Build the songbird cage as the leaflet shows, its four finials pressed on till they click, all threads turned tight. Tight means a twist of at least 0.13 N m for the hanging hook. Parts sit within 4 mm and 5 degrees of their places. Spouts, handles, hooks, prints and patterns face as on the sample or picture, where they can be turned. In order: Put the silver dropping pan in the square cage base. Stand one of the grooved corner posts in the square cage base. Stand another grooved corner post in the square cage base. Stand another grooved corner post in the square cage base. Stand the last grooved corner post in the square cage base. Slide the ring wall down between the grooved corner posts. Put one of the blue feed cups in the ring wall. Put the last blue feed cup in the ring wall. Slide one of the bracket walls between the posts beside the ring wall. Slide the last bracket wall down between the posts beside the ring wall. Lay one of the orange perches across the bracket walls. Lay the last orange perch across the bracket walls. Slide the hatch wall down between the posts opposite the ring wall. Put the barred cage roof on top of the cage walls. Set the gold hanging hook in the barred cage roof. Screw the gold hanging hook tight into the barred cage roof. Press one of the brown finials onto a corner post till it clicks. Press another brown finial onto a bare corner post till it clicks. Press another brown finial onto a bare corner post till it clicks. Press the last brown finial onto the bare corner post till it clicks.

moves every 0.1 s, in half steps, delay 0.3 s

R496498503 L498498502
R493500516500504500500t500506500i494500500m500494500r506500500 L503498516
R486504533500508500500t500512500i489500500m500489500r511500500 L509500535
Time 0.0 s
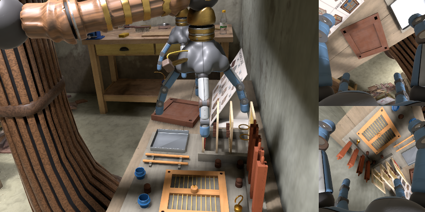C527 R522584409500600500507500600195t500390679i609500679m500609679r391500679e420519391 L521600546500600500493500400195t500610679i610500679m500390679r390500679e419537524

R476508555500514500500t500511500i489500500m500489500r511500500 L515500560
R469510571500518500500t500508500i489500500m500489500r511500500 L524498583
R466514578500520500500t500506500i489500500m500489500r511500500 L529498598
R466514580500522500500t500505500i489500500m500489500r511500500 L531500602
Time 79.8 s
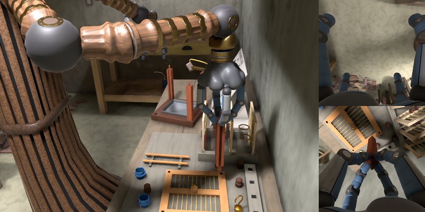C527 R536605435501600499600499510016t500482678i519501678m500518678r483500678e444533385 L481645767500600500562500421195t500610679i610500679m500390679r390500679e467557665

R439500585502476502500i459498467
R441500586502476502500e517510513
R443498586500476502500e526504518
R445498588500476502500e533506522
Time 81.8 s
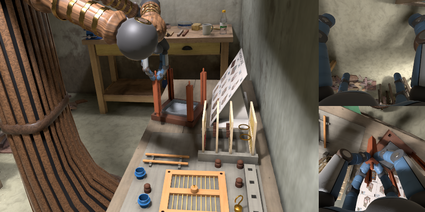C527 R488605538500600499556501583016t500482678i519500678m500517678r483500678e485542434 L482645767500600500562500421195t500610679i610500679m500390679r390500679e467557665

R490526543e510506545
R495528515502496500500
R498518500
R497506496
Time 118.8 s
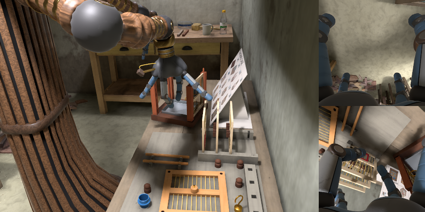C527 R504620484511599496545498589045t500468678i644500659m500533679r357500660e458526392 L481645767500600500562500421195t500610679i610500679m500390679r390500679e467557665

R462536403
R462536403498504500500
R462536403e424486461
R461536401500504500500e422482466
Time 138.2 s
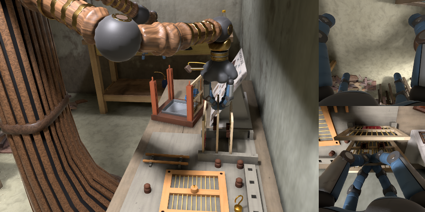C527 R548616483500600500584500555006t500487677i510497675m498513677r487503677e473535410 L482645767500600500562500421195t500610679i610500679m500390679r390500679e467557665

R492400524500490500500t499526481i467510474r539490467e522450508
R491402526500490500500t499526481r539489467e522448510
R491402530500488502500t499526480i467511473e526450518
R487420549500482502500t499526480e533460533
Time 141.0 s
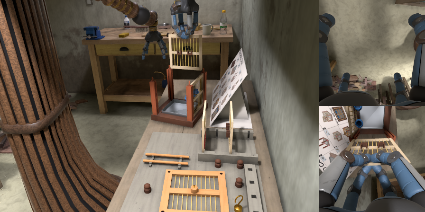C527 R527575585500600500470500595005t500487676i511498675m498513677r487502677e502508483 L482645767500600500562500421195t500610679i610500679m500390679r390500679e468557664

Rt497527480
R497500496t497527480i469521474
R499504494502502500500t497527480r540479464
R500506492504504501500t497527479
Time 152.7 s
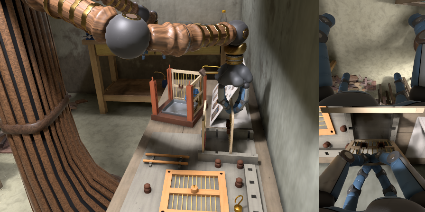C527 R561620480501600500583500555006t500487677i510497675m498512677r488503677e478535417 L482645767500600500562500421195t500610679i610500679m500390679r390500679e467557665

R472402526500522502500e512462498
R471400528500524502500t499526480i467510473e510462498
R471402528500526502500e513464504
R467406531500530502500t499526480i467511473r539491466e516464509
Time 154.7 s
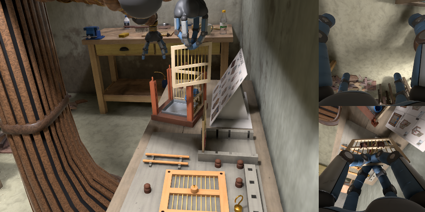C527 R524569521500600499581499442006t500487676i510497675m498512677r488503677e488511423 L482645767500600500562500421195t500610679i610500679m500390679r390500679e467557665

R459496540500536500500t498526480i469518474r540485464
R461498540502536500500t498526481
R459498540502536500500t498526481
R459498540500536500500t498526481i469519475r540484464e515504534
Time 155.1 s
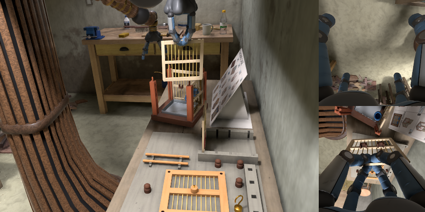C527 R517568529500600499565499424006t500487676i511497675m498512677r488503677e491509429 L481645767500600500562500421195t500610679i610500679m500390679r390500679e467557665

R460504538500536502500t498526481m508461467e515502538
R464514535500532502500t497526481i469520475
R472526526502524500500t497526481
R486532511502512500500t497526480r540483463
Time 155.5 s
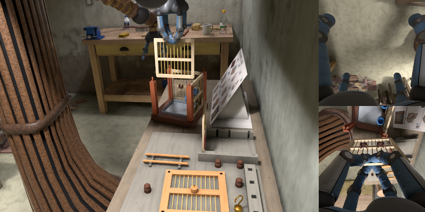C527 R508568539499600499542500409006t500487676i511497675m498512677r488503677e494510436 L482645767500600500562500421195t500610679i610500679m500390679r390500679e467557665

R492528501t497526480i469521474
R497512496500500500500t497526480
R497502496t497526481r540482463
Rt497526481i469522475
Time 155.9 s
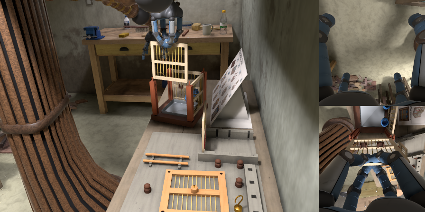C527 R505574543499600500531500405006t500487676i511497676m498512677r488502677e495515439 L482645767500600500562500421195t500610679i610500679m500390679r390500679e467557664

Rt497526481
R496500501500504498500t497526480m509460466
R494504503495510497500t497526480r540481462
R494506503495510497500t497526480i469522474
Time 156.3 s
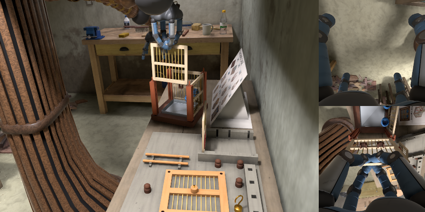C527 R505575543499600500531500405006t500487676i511497676m498512677r488502677e495515439 L481645767500600500562500421195t500610679i610500679m500390679r390500679e467557665

Rt497526480
Rt497526480
Rt497526480r540480462
R498498498t497526480
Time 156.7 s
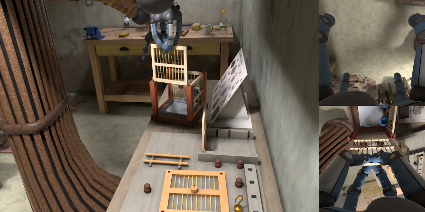C527 R504576543501600497526497403006t500487676i511497676m498512677r488502677e496515441 L482645767500600500562500421195t500610679i610500679m500390679r390500679e467557665

Rt497526480m510460466
R498498498498500502500t496527480
Rt496527480
Rt496527480
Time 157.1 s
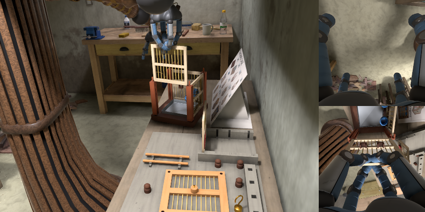C527 R504576543501600497526497403006t500487676i511497676m498512677r488502677e496515441 L482645767500600500562500421195t500610679i610500679m500390679r390500679e467557664

Rt496526480
Rt496527480
Rt496527480
R498502498t496527480
R498506498t496527480
R496508499t496527480m511460466
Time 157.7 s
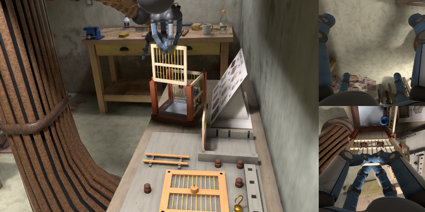C527 R504576543500600497526497403006t500487676i511497676m498512677r488502677e496515442 L482645767500600500562500421195t500610679i610500679m500390679r390500679e467557664

R495508497t496527480
R497508496t496527480
R499510496502500500500t496527480
R498498498500500500500t496527480
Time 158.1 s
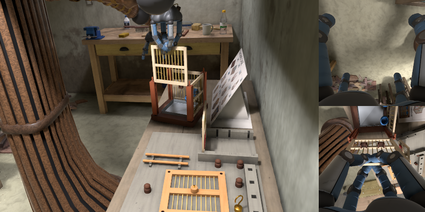C527 R504577543500600496526497403006t500487676i511497676m498512677r488502677e496515442 L481645767500600500562500421195t500610679i610500679m500390679r390500679e467557665

R497496496500500500500t496527480
Rt496527480
Rt496527480
R498500498t495527480m512461466
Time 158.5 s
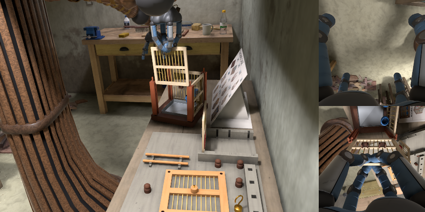C527 R504577543501600496526496403006t500487676i511497676m498512677r488502677e496516442 L481645767500600500562500421195t500610679i610500679m500390679r390500679e467557664

Rt495527480
Rt495527480
R497494496t495527480
R497484496t495527480
R498482498t495527480
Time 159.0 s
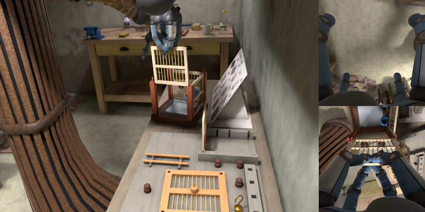C527 R504578543501600497526497403006t500487676i511497676m498512677r488502677e496516442 L481645767500600500562500421195t500610679i610500679m500390679r390500679e467557664

R498488498t495527480
Rt495527480
Rt495527480
Rt495527480m513460466
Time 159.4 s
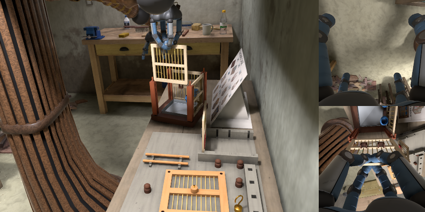C527 R504575543500600497526497403006t500487676i511497676m498512677r488502677e496515442 L482645767500600500562500421195t500610679i610500679m500390679r390500679e467557664

R497502496t495527480
R497506496502500502500t495527480
R498506498t495527480
Rt495527480
Rt495527480
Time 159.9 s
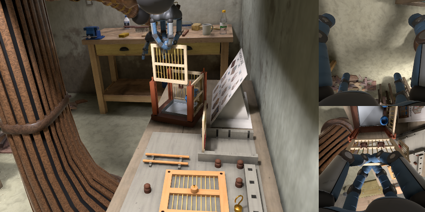C527 R504576543500600498526498403006t500487676i511497676m498512677r488502677e495515441 L482645767500600500562500421195t500610679i610500679m500390679r390500679e467557664

Rt495527480
Rt495527480
R497500496t495527480
R497504496t494527480
R496508499t494527480
R496508499t494527480
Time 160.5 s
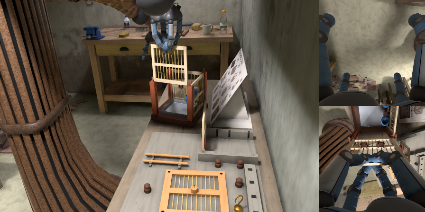C527 R505576543500600498526498403006t500487676i511497676m498512677r488502677e495516441 L481645767500600500562500421195t500610679i610500679m500390679r390500679e467557665

R498508498t494527479m514460465
R498506498t494527479
R498504498t494527480
Rt494527480
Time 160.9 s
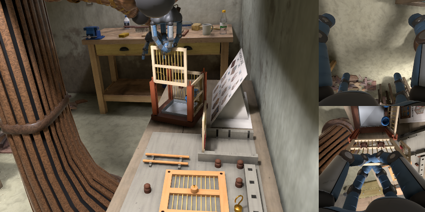C527 R504578543499600498526498403006t500487676i511497676m498512677r488502677e495517441 L482645767500600500562500421195t500610679i610500679m500390679r390500679e467557664

R497500496t494527480
Rt494527480
Rt494527480
R497510496t494527479
R497528496t494527479
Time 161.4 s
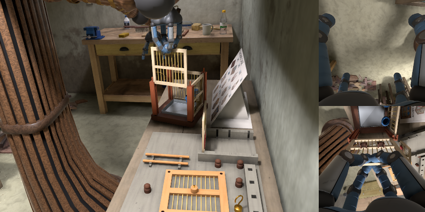C527 R504579543499600498526498403006t500487676i511497676m499512677r488502677e495518441 L482645767500600500562500421195t500610679i610500679m500390679r390500679e467557664

R499548494500498500500t494527479e496522499
R497562494t494527480e494528499
R497568494t494527480m515460465e492534500
R497570496t494527480e492534501
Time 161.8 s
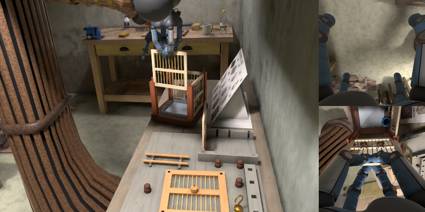C527 R504585543499600498526498404006t500487676i511497676m498512677r488502677e494521441 L481645767500600500562500421195t500610679i610500679m500390679r390500679e467557664

R497570496t494527480
R497570496t494527480
R498570498t494527480
R498570498t493527480e491534506
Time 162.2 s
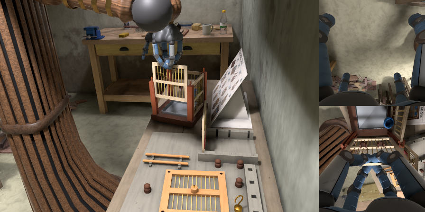C527 R504602543499600498527498404006t500487676i511497676m499512677r488502677e492528440 L481645767500600500562500421195t500610679i610500679m500390679r390500679e467557665

R495566497t493527480e493528505
R497562496t500526481i464503469m502461467r538498468e493528507
R500540500t500521484i466499470m496467472r531503474e495520505
R500532498e497514505
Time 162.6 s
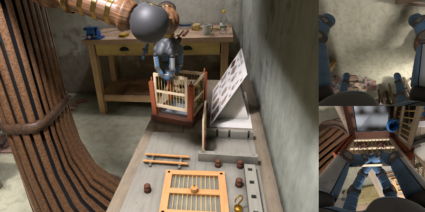C527 R504616543499600498527498404000t500492673i510501675m504507674r495497672e490535441 L481645767500600500562500421195t500610679i610500679m500390679r390500679e467557665

R498524498
R498516498500500500500
R497514496
hold
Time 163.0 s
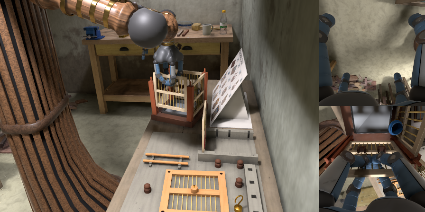C527 R504619543500600498527498404000t500491673i509501674m503506673r494498673e489538441 L481645767500600500562500421195t500610679i610500679m500390679r390500679e467557665

hold
R498512500
R501512504500498500500
R501512508500496500500
R504512509500496500500
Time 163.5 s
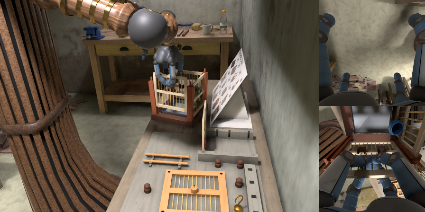C527 R504619543500600498527498404000t500491673i509501674m503506673r494498673e489538441 L481645767500600500562500421195t500610679i610500679m500390679r390500679e467557665

R504512511500496500500
R504512511500496500500
R505512513500496500500
R505512513500496500500
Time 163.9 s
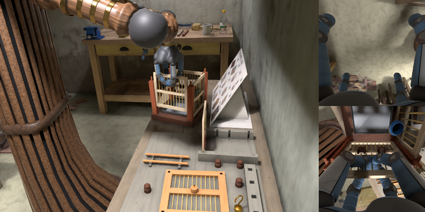C527 R505619544500600498529498404000t500492673i509501674m503507673r494498673e490538443 L482645766500600500562500421195t500610679i610500679m500390679r390500679e467557665

R504512511
hold
hold
hold
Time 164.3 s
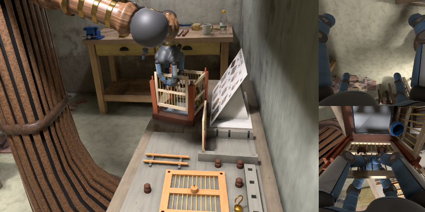C527 R506620546500600498531498405000t500492673i509501674m502507673r494498673e491538445 L481645767500600500562500421195t500610679i610500679m500390679r390500679e467557665

R498510500
hold
hold
hold
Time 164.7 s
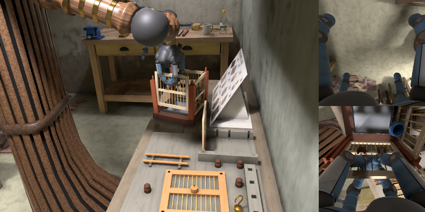C527 R506620546500600498531498405000t500492673i509501674m502507673r494498673e491538445 L481645767500600500562500421195t500610679i610500679m500390679r390500679e467557665

hold
R497506496t500513491i478499484m499479484r520502485
R497500494t500502499i496500498m500496498r504500498
Rt500499500i501500500m500501500r499500500
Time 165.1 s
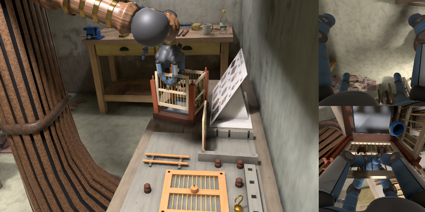C527 R507620547500600498531498405000t500491673i509501674m502507673r494498673e491538445 L481645767500600500562500421195t500610679i610500679m500390679r390500679e467557665

Rt500499500i501501500
Rt500499499i502501499m501501499r499500499
Rt500498499i502501499m501502499r499500499
R496498499t500489502i511501502m500513502r488501502
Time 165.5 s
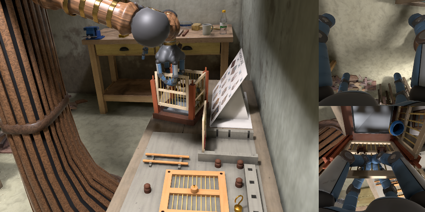C527 R507620546500600498531498405000t500489674i511500675m501509674r491498674e491538445 L482645767500600500562500421195t500610679i610500679m500390679r390500679e467557665

Rt500482504i518500504m499520504r481502504
Rt500480505i519501505m499522505r482502505
R498494498t500491503i509500503m499510503r491501503
R498480498t500500501i501500501m500501502
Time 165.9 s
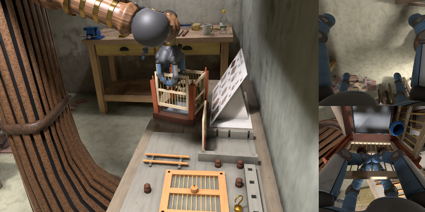C527 R506620546500600498531498405021t500478676i520500676m501519675r481499675e491538445 L482645767500600500562500421195t500610679i610500679m500390679r390500679e467557664

R498464498t500504500e509478502
R497450496t500503500e511470502
R500442498e511470502
R498440498500500502500e511472502
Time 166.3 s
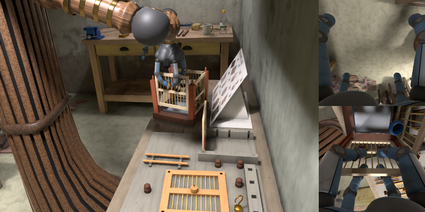C527 R506616546500600498532498405038t500471679i528500679m500528679r472500678e491535445 L482645767500600500562500421195t500610679i610500679m500390679r390500679e467557664

R498440498e511470504
R498452498
R498464498
R497482496
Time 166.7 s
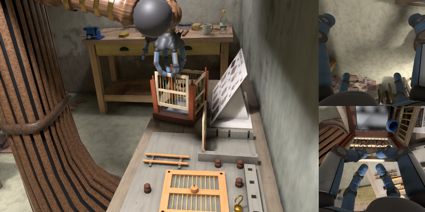C527 R506603546500600498531498405035t500472679i528500679m500527679r472500678e493529444 L481645767500600500562500421195t500610679i610500679m500390679r390500679e467557664

hold
R498500498
hold
hold
